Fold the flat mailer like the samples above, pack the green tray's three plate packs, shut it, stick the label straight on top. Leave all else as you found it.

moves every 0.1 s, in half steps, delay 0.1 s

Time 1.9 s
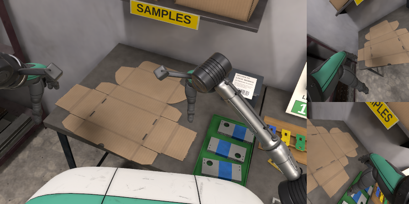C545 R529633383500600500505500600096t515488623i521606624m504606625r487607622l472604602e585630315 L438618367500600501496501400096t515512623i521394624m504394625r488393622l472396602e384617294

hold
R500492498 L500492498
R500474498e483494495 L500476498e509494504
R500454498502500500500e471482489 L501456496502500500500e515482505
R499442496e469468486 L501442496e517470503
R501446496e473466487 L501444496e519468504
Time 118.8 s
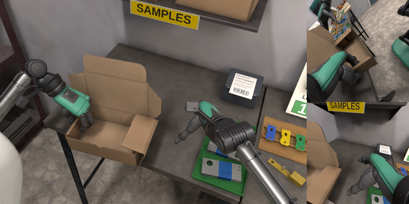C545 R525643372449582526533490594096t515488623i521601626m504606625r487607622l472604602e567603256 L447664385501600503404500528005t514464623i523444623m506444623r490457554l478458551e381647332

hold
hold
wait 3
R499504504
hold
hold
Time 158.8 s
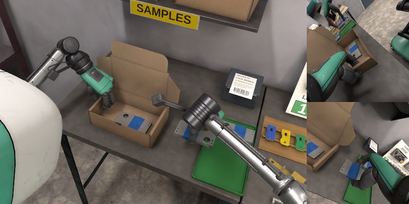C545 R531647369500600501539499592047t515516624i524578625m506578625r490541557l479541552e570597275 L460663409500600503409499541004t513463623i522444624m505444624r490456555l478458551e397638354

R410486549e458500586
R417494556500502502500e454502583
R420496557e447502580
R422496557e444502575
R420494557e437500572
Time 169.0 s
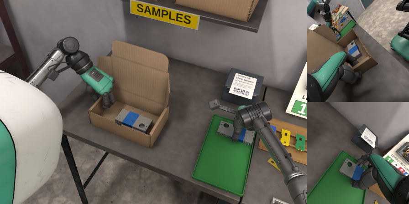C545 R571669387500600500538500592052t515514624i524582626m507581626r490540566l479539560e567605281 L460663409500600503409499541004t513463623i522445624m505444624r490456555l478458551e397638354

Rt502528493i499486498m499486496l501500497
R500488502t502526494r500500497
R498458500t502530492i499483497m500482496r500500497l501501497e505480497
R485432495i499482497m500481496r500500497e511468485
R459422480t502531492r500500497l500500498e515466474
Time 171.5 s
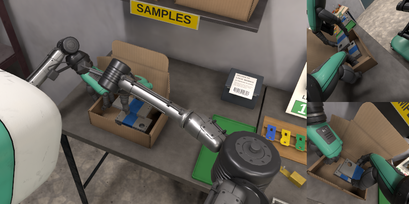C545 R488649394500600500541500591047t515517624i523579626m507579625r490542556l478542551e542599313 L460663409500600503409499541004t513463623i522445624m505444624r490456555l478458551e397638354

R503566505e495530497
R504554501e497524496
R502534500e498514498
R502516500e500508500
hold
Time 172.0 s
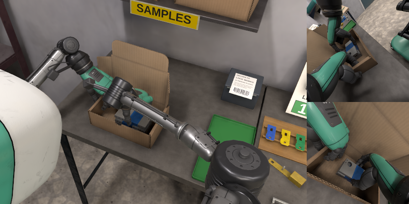C545 R489663395500600500541500591047t515517624i523579626m507579625r490542556l478542551e540605313 L460663409500600503409499541004t513463623i522445624m505444624r490456555l478458551e397638354

hold
hold
R500498502 L500510502t500478491i499510496m501508496
R500502502 L500506502t500492498i500503499m500503499
L500502502t500501500i500499500m499500500
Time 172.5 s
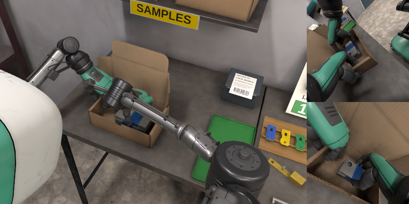C545 R489663395500600500541500591047t515517624i523579626m507579625r490542556l478542551e540606313 L461663409500600503409499541004t513463623i522444624m506444624r490456555l478458551e397638354

R500502500 L498498502t500501500m499499500
R500502500t501532491r500501500 L498494500t500501500i500498500m500498500
R500504498 L498492500t500502500i500498500m500498500r500499500
R500504498 L500492500t500506500i500494500m500494500r500500501l500501501
Lt501511500i501487500m500487500r500500503l500500503
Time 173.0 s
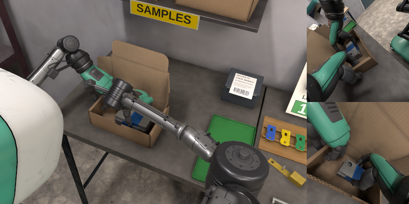C545 R489663395500600500541500591047t515517624i523579626m507579625r490543556l478542551e540606313 L460662409500600503409499541010t513466624i522441625m505441625r490457556l478458551e398638354

Lt501515500i501483500m501482500r500503506l500501504
Lt501518500i501481500m501481500r500501504l501502506
Lt501516500i501484500m501485500r500502506
L499486496500498500500r500501505l500500502
L493446483498492500500r500502503l500500502
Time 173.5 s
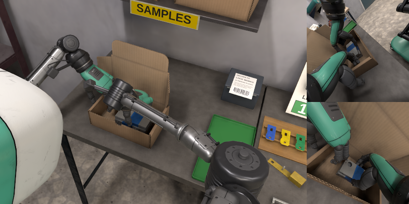C545 R489663395500600500541500591047t514517624i523579626m507579625r490543556l478542551e540606313 L460662409500600503409499541052t514486624i523419625m506419625r490459562l478460557e398637354

L483414477494482499500r500500502e473490506
L471418488490474500500e454478513
L460442506484468499500l501501501e448472515
L454468524481464498500e459480508
L451482532479464498500
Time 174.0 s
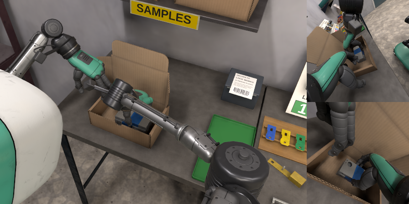C545 R489663395500600500541500591047t514517624i523579626m507579625r490543556l478542551e540606313 L455647406500600496403501525062t515491624i523415625m506415625r490460566l478461559e390634356

L450492537479464498500
L452492536479464498500
L456492535479464496500
L460494537479464496500
L471494537479464496500
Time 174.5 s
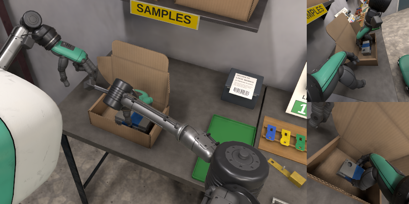C545 R489663395500600500541500591047t514517624i523579626m507579625r490543556l478542551e540606312 L442643415508597477401506489062t515491624i523415625m506415625r490460566l479461560e384631357

L481496537480466494500
L493498536480466492500
L501498536480466492500
L509500535480466492500
L515500536482466489500
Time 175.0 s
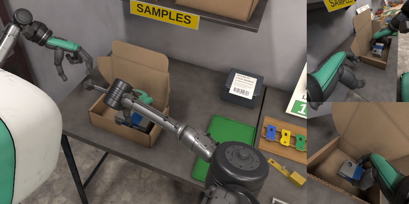C545 R489663395500600500541500591047t514517624i523579626m507579625r490543556l478542551e540606312 L440642422522591465408508462062t515491624i523415625m506415625r490460566l479461560e384630358

Rt504532491i499485497 L519502535481466487500
L525502532481466487500
L537502521482468489500
L544502503484472491500
L535502472
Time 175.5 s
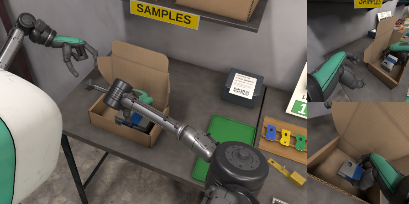C545 R489664395500600500541500591047t515517624i524579625m507579625r490543556l478542551e540606313 L447642431544580459425507434062t515491624i523415625m506415625r490460566l479461560e388630358

L518502445498494498500
L502502430
L500504429500500498500
L517500435i501501501
L542496447i501503501
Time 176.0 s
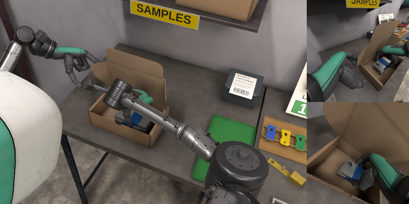C545 R489664395500600500541500591047t515517624i524579625m507579625r490543556l478542551e540606313 L451643417547579460429507429063t515491624i523412625m506415625r490460566l479461560e384640349

L564492463i502504501
L569494478
L547494490i503502500
Li502499500
Li501499500m501497501
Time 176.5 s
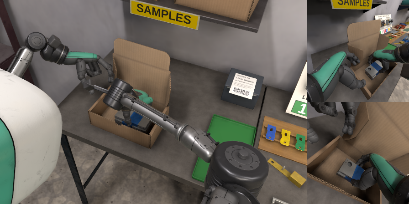C545 R489664395500600500541500591047t515517624i524579625m507579625r490543556l478542551e540606313 L462641411547578460430507429059t515491624i524417626m505418625r490460566l479461560e387644347

Li499498500m501496501
Li499498500m502495501
R502508500t501518496i500491499m499490497 L490500502i499498500
R502506500t500502500i500499500m500499500 L461500508m502495500
R502502498t500499500i500501500m500501500 L437490521504502501500
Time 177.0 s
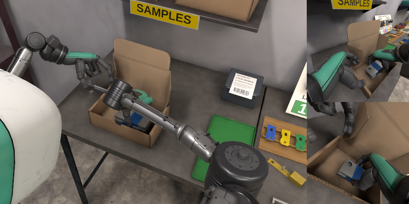C545 R489664395500600500541500591048t515516624i524579625m506579625r490543556l478542551e540606313 L461641411547578460429507430061t515491624i524416626m507414626r490460566l479461560e387644347

R500500498498502498500t500499500i500502500m500502500 L433472534509500504500i500498500m499500500
R498498500t500499500i500502500m500502500 L449450539518500511500m499502500
R500494500t500498500i500503500m500502500 L470430535527502515500
R500478498504494499500t500491500i500507500m500507500r500498502l500499501 L496420529534502518500
R497446495512480498500t500493500i500505500m500505500r500499504l501498505 L520418529536502517500
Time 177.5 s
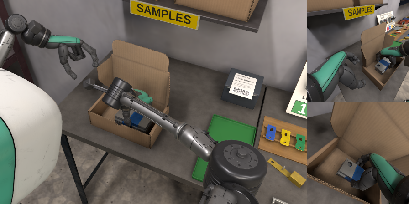C545 R489663395500600499542501591053t515514624i524582625m506582625r490543556l478542551e540606313 L448633418542585469428511431062t515491624i524414626m506414625r490460566l479461560e382638351

R495430495517470494500t500495500i500501500m500502500r500497505l500498504e535466483 L540422529536502517500i500501500
R497440496519466494500t500499500r500499506l501498504 L553426528536504517500
R502462500520466496500t500501500l501499504 L565436519536504515500
R505476503522466496500r500500504l501499504 L582450500533504514500
R505482503522466496500l500500503 L595470477531502512500
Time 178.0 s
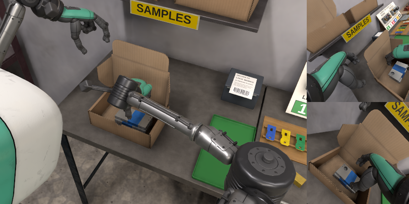C545 R488650395502599515517485597063t515507624i524585625m506586625r490540563l479539557e547601308 L459613426527596499424521439062t515491624i524415626m506414625r490460566l479461560e388626361

R504486501522466496500r500500502 L601486457526504509500
R506486501522466498500 L585498456520502506500
R507488503524466497500 L548500474511502502500
R508488509522468496500l501500500e527494470
R510490518518474496500 L498500500
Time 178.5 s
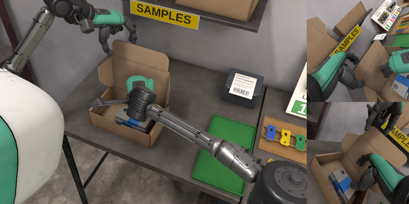C545 R489647397499595532490468594063t515508624i524585625m506586625r490540566l478539559e556601300 L478611419521597515421525444062t515491624i524415626m506414625r490460566l479461560e397625362

R510490520512482498500
R509496513
hold
hold
hold
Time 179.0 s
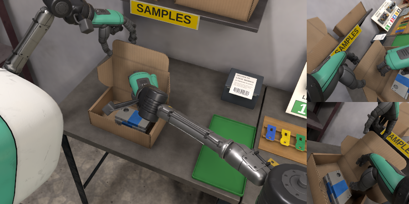C545 R491645400496591540477460589063t515508624i524585625m506586625r490540566l479539559e558600298 L478611419521597515421526444062t515491624i524415626m506414625r490460566l479461560e397625362

hold
hold
hold
R498498498
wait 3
R500500498 L491500475
L484500450500498500500
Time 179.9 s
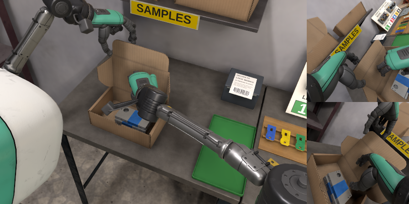C545 R491645400496591540477460589063t515508624i524585625m506586625r490540566l479539559e558600298 L478611419521597515421526444062t515491624i524415626m506414625r490460566l479461560e397625362

R501500496 L477500435
R501500496500498500500 L477502435
R502508498 L477510437
R505518503 L478522441
R506530507m498505500 L482538451
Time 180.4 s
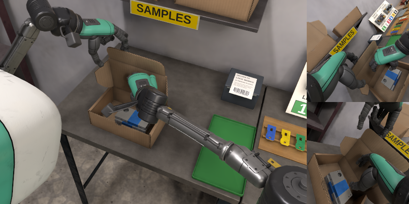C545 R490645399495591541476460588061t515508624i524585625m508582625r490540566l479539559e558601297 L473611407521596516422526443063t515491624i523412626m506414625r490460566l479461560e390631358

R508536509 L486550462i502507500
R507540496492502500500m497505500 L494556481i502508500
R506534480485504499500m497505500 L499554496i502508500
R504512450477504497500 L504540507i501506500m500501500
R501484424472502493500m500501500e521452483 L505524513i500503500
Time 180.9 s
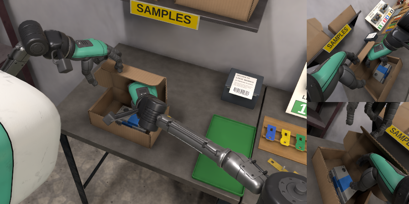C545 R491653397496592538476462589063t515508624i524585625m506587625r490540566l479539559e558604296 L470622397522596516422527443061t515491624i525416625m506415625r490460566l479461560e382638351

R511462412472502493500m501498500e527440472 L507516515i499498500
R526452415474500495500 L507520517i499497500
R550458423483500497500 L511524522i499497500
R564476432 L511524524m500500501
R549490458 L508518519i500499500
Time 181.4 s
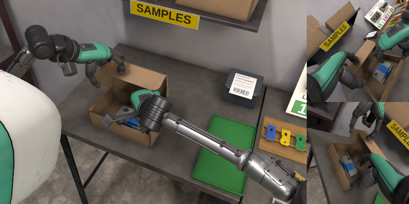C545 R496645377501598519476482595063t515508624i524585625m506586625r490540566l479539559e565593287 L471625401522596516422527444061t515491624i524416625m506415624r490460566l479461560e383638351

Lm500500502
hold
Lm500499502
Lm500499501
R502500500
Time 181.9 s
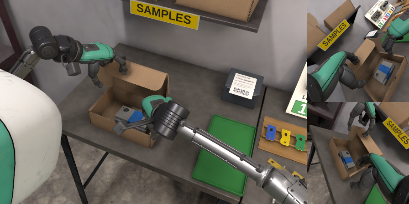C545 R502644371501598518476483595063t515508624i524585625m506586625r490540566l479539559e569592279 L472627403522596516422527444061t515491624i524415625m506415626r490460566l479461560e384639351

R508498498500498500500t500498500i500502500m500502500 L499502504t500502500i500498500m500497500
R541486492503490504500 L487480507m500496500
R579474486506482507500 L474458511498504500500m500496500
R602466490508476511500 L471448526500512500500
R601466504508474511500 L473456546500522500500
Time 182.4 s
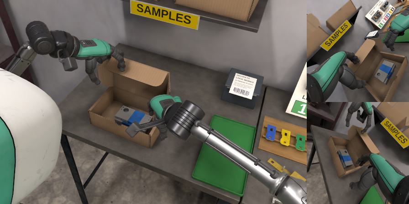C545 R507643370499598519472481594065t515507624i524587625m506587625r490540566l479539559e572591271 L470624403521596515422526444065t515493624i524413625m507412626r490460566l479461560e383637352

R582466541508476509500e503488485 L481472565500530500500
R560470576507478505500 L486488574500536500500m500501499
R544472595505480503500 L497506576500540498500
R532476598502482502500 L504520571499540496500
R505480593502484502500 L514554550501536496500
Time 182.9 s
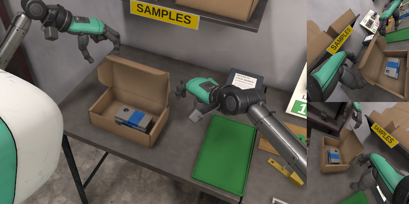C545 R528634382487596524454473584066t515506624i524587625m506588625r490540566l479539559e572590271 L465617418525596509409526467066t515493624i524413625m506412625r490460566l479461560e387628360

R474486585502488502500 L518578529503530495500
R439494570502494500500e463494577 L513564512
R421498553e466486562 L503526504502506498500
R440498528e479488535
R475500509
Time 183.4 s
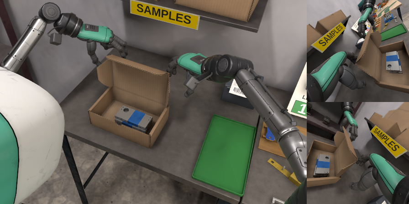C545 R522631401483596523447472580066t515506624i524587625m506588625r490540566l479539559e563591291 L468629426529596504405529487066t515493624i524413625m506412625r490460566l479461560e392628361

hold
hold
hold
hold
hold
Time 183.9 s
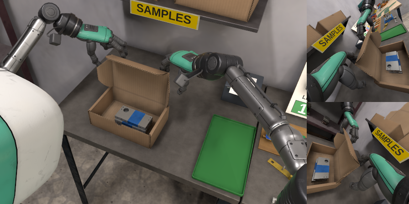C545 R517631403484596524447471580066t515506624i524587625m506588625r490540566l479539559e562590293 L468629426529596504405530487066t515493624i524413625m506412625r490460566l479461560e392628360

L498498498
hold
hold
hold
R480498494 L507498482
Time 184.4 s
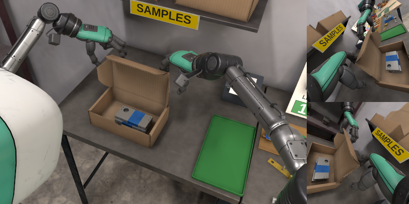C545 R517631403484596524447471580066t515506624i524587625m506588625r490540566l479539559e562590293 L468629426529596504405530487066t515493624i524413625m506412625r490460566l479461560e392628360

R458496486502500502500 L515496464
R445494482 L519496453500500502500
R447496482 L519498453
R451504481 L515504454
R458512476e502486498 L509512453
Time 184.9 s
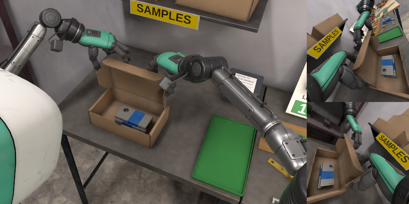C545 R507631400484595525447470579068t514505624i524587625m506588625r490540566l479539559e562588292 L472629417528596505405529487067t514494624i524413625m506412625r490460566l479461560e391631358

R467522470t501502500e505490493 L497522456
R476530464e508498488 L488530460t502499501
R483536465e511504482 L485536464t502498501
R487542468t502503500e509508486 L483542469e479530467
R491546473e506510491 L485546475t502498500
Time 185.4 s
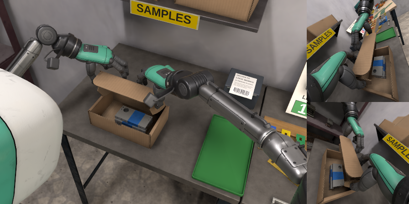C545 R501637392484595525447470579068t514505624i524588625m506588625r490540566l479539559e564587290 L470636407528596505405529487068t514495625i523412625m506412625r490460566l479461560e385637352

R493546477i500499500 L486548480t501496500i500503500m500502500
R497528486 L490530490t501491500i500506500m500505500r500500498l500500498
L495512495t500493500m500504500r500500497l500500497
Lt500496500i500505500m500502500
R500500500i500498500 L500502500r500500497l501500497
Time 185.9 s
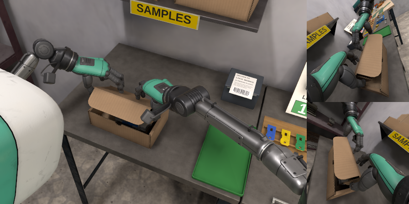C545 R500645388483595525447470579067t515506624i524588625m506588625r490540566l479539559e565589288 L468643403529596504405529487062t515490625i523411625m506416625r491460564l479461558e381643346

Lt499499500m500499500r500500497
L490492500498494502500t499501500i500504501m500498500l500499498
L471472498497480507500t499502500i500503501r499499498
L459458490498468509500t500502500m500498500r499499500
Rt500502501 L465456477498464511500t501500500r500500501l500500501
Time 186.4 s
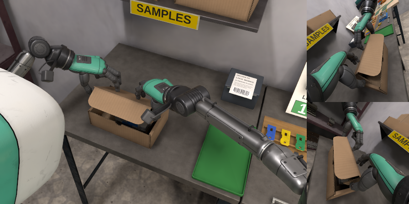C545 R500645388483595525447470579067t515506624i524588625m506588625r490540566l479539559e565589288 L464640403526596506406526478063t514492625i523414626m506414625r490459560l479460555e379642346

L479460466497464513500t501502500i500499500r500501505l500501504
L490466461495466513500
L497478474496478509500r500500504l500500504
Ri500497500m500499500
Rt500506500i500495501m500496500r500500499l500500499
